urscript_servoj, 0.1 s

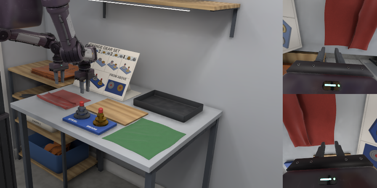R joints 17 2 -27 64 -40 -76 -18, 467 -53 62, 0 0 -100, 99 -13 0, 32. L joints 26 15 -27 58 -61 -62 -19, 499 171 62, 0 0 -100, -99 13 0, 32. Torso joints 945. Base. Camera -799 -1114 674, 82 45 -36, 50 -87 5
servoj([0.3049, 0.0328, -0.4703, 1.1189, -0.7049, -1.3197, -0.3096]) # right
rq_move(181) # right
servoj([0.4482, 0.2649, -0.4757, 1.0138, -1.0650, -1.0826, -0.3371]) # left
rq_move(180) # left
set_torso([0.945])
set_base([0.000, 0.000, 0.0000])

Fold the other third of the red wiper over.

servoj([0.3453, 0.0244, -0.4676, 1.0709, -0.6972, -1.3060, -0.3250]) # right
servoj([0.4888, 0.2498, -0.4878, 0.9604, -1.0400, -1.0731, -0.3640]) # left
set_base([0.000, 0.000, 0.0004])
